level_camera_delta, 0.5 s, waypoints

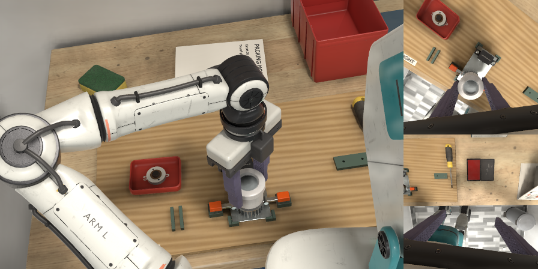R 368 608 493, 0 100 0, 100 0 -6, 128. L -3 793 531, 0 100 0, 67 0 74, 59. Camera 871, -8 77 64, 99 11 0

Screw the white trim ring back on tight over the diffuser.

R500500500500500500500 L500502500500624500490
